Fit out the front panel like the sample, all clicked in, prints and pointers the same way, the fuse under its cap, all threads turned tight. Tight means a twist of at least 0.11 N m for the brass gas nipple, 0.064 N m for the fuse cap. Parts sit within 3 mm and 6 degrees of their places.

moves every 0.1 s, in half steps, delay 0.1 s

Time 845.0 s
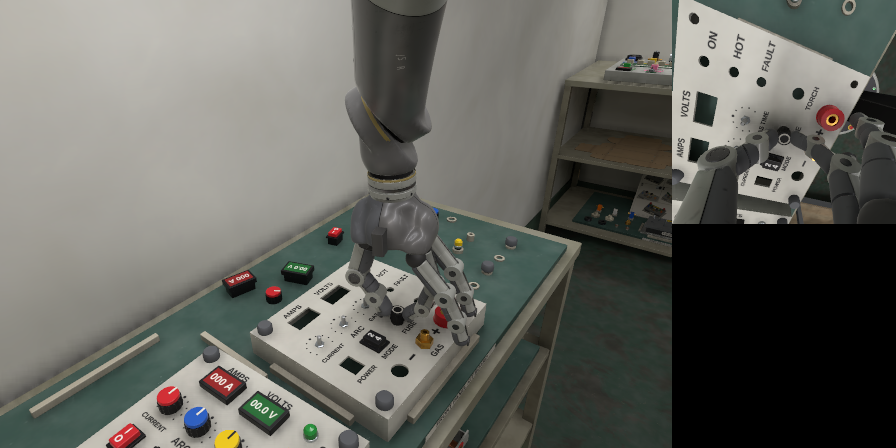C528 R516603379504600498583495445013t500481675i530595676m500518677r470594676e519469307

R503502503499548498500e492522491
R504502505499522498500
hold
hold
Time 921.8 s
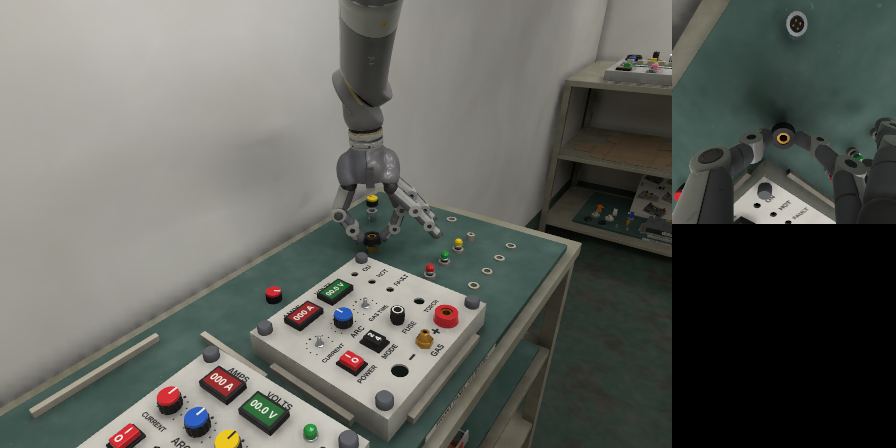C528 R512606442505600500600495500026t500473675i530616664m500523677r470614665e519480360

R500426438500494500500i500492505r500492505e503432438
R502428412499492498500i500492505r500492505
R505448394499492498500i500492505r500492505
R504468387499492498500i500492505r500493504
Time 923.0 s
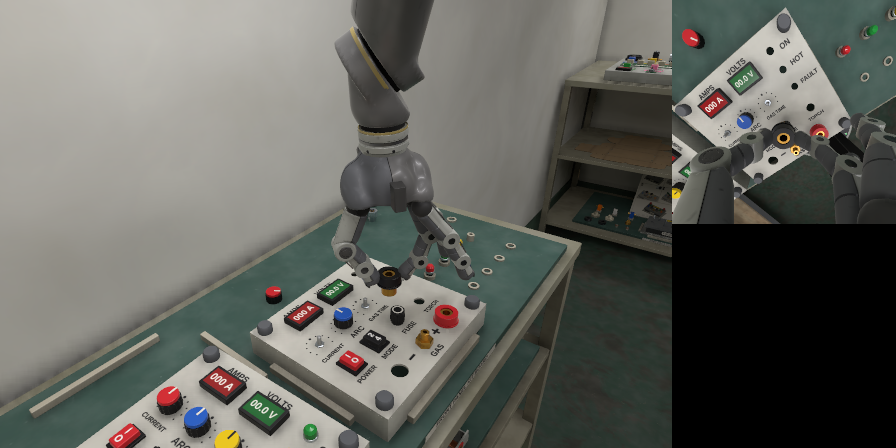C528 R514590376504600501598496520026t500474675i530595676m500523677r470598675e530449308

R504534408497492500500e509508445
R502534428497494500500e505510462
R502524459e502508480
R500514484500498500500e498504494
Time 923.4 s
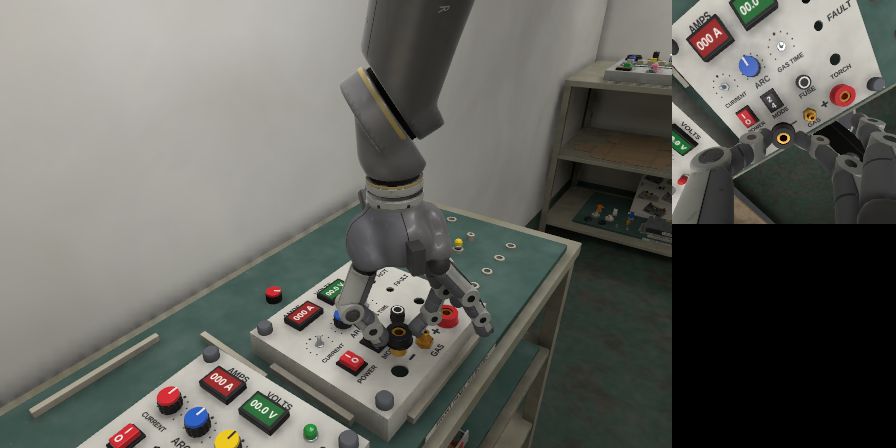C528 R514597357504600501597496525026t500474675i530595676m500523677r470598675e532451298

R502506496e498502501
R500502500
hold
hold
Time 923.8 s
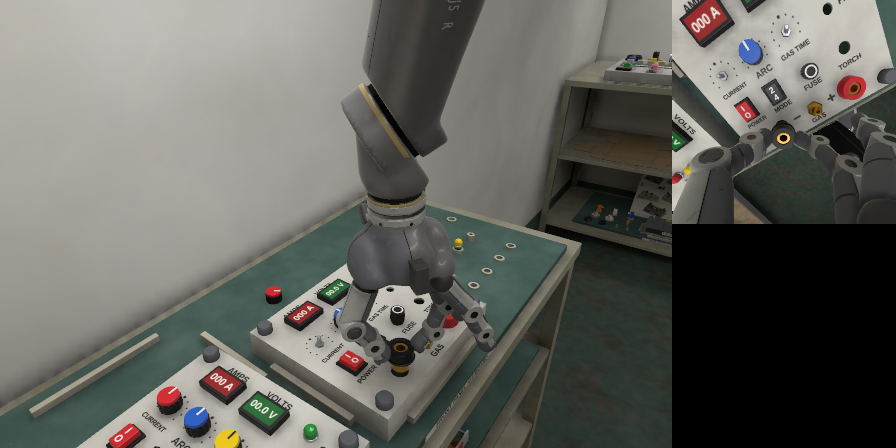C528 R514599356504600501596495526026t500474675i530595676m500523677r470598675e531452298

R500502500
R498506501
R498510501
R500512500
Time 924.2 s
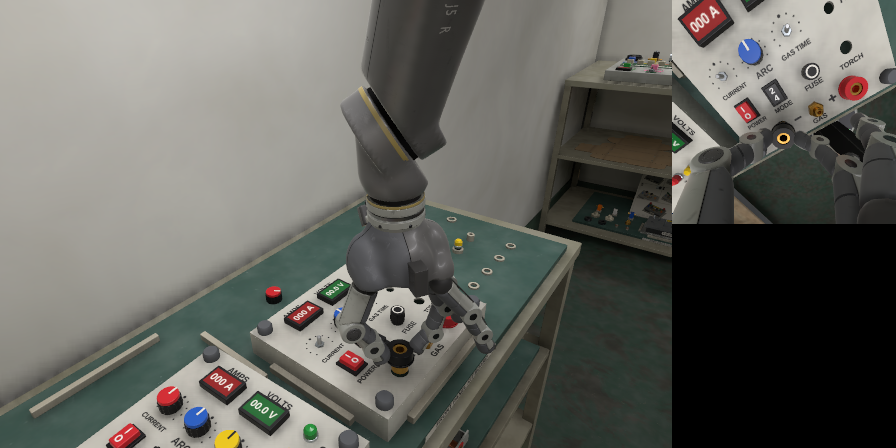C528 R514600356504600501597495526026t500474675i530595676m500523677r470598675e531452298

R502508499
hold
hold
R500508500
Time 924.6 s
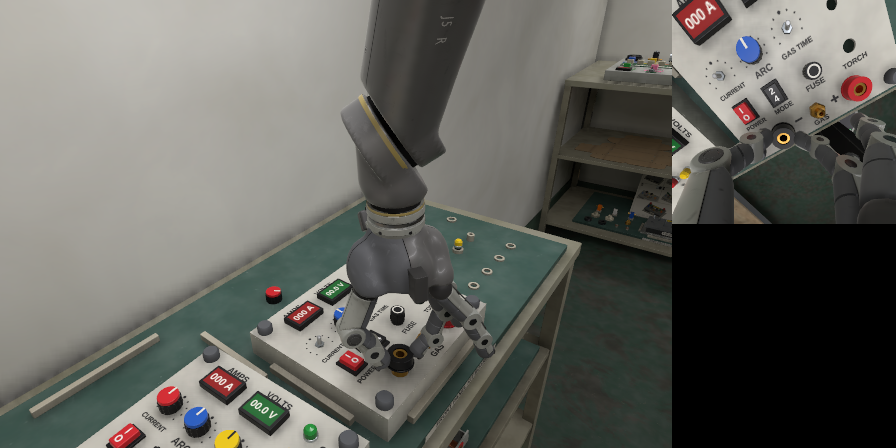C528 R514601356504600501596495526026t500474675i530595676m500523677r470598675e530453299

R500518500t500508498m500489497r500499500
R500516503t500503499m500496499
R500508503t500499500m500501500r500501500
R502502499t500497500m500502500r500501500
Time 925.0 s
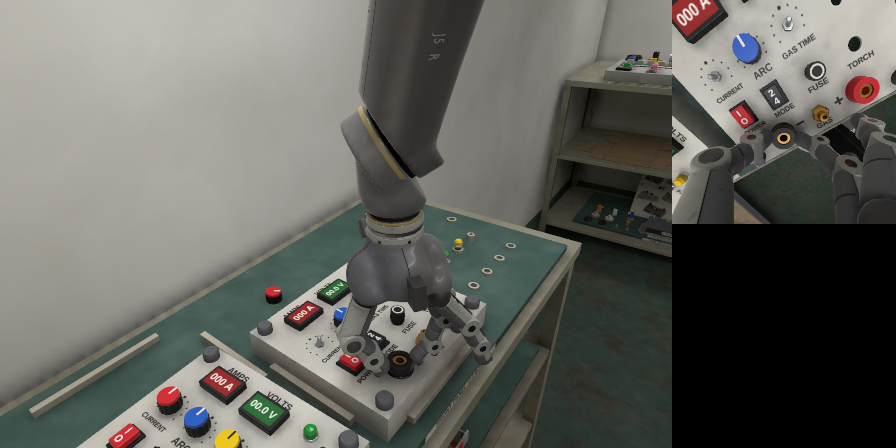C528 R514604356504600501596495526028t500473675i530595676m500525678r470598675e528455300

Rt500496500m500503500
R500500500
Ri500504498m500502500r500503498
Rt500498500i500515492m500502500r500514492
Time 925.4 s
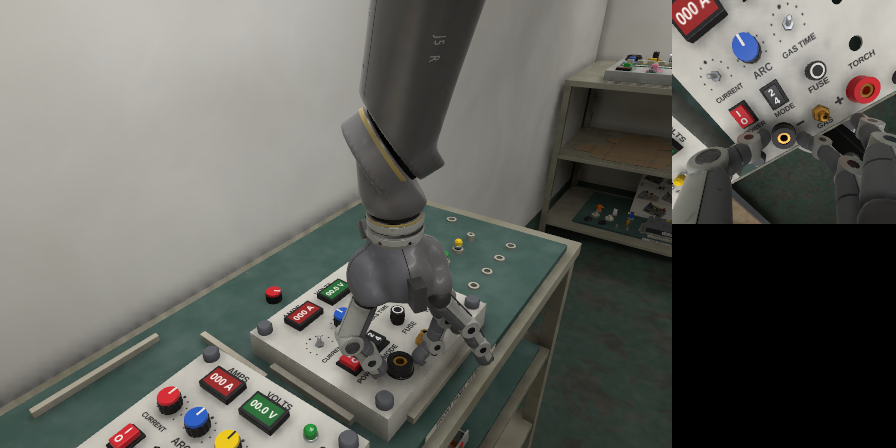C528 R514604356504600501596496526034t500470676i530595676m500527678r470598675e528455299

Ri500517491m500502500r500520487
R500496500i500520487m500502500r500518487
R503482500498500501500i500516489r500510492
R504472499t500504500i500512490m500496500r500510491
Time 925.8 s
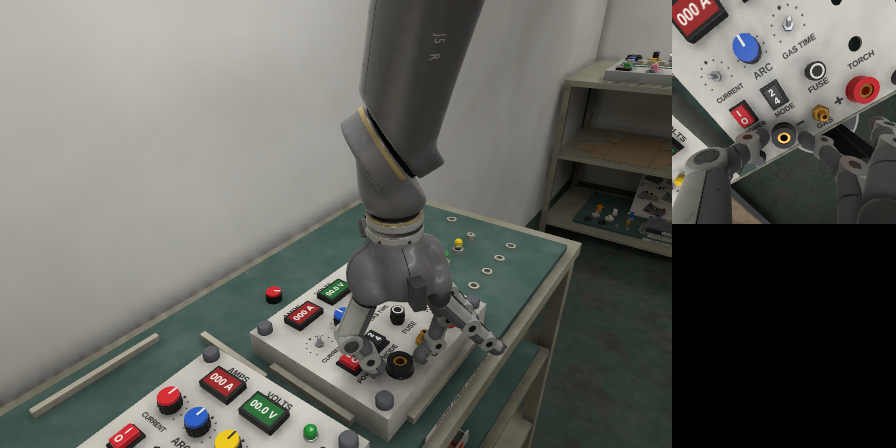C528 R514603356504600501596496526038t500468676i530615664m500529678r470616665e528455299

R503478500r500508493
R501490502t500504500m500496500
R498496501t500504500m500496500
R500496500t500504500m500496500
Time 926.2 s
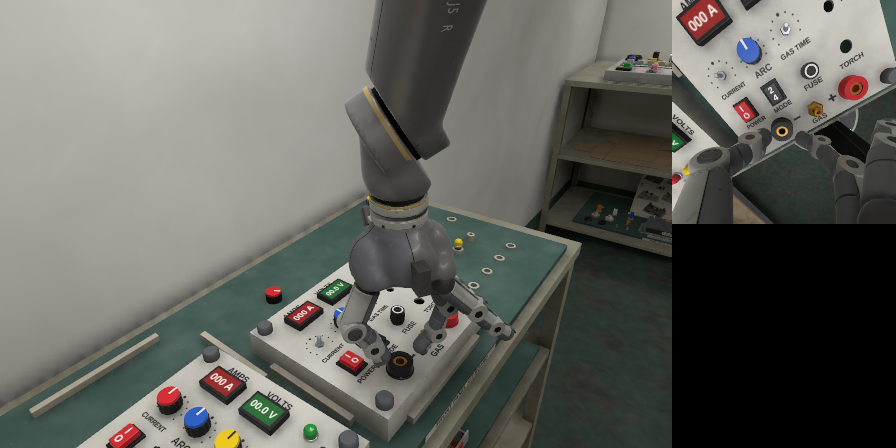C528 R515599356504600501596496526030t500472675i530620661m500525678r470622660e531451299

R502496499t500504500m500496500
R502496499t500504500m500496500
R500496500t500504500m500496500
Rt500504500m500496500
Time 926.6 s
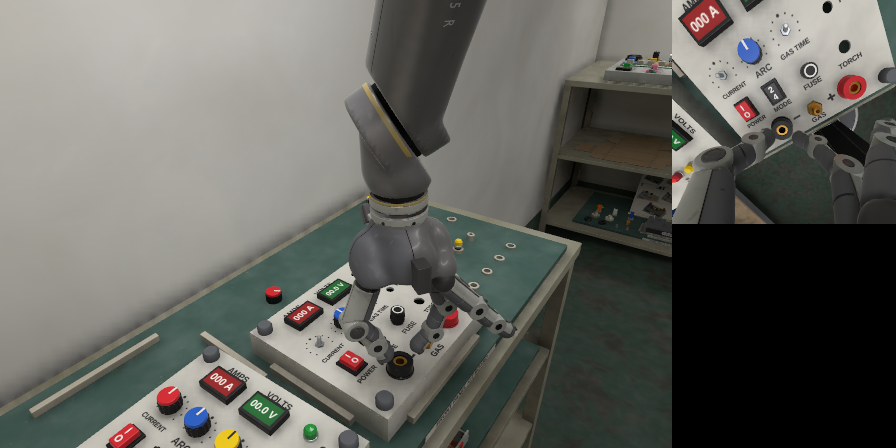C528 R515598356504600501597496526019t500477675i530619662m500520678r470622659e532451299

R500500500t500504500m500496500
R500502500t500504500m500496500
R500504500t500504500m500496500
Rt500504500m500496500
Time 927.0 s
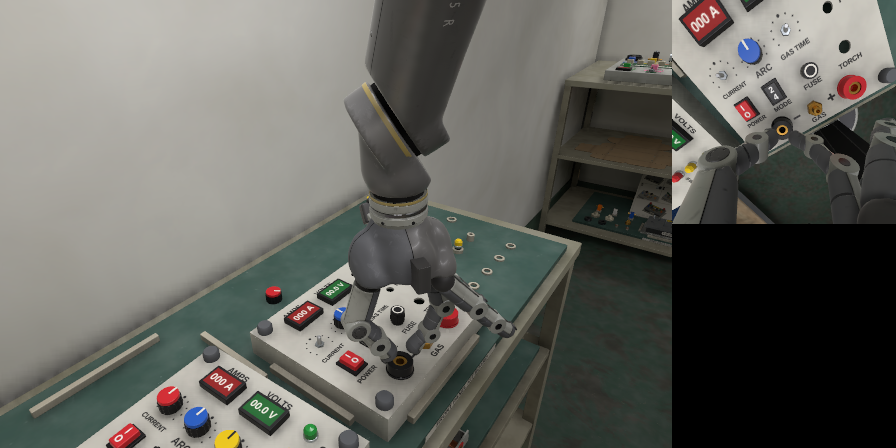C528 R515599356504600501597496526010t500482675i530619662m500515678r470622659e531451299

R500502500t500504500m500496500
R500504500t500504500m500496500
R500510500t500504500m500496500
R500516500t500504500m500495500
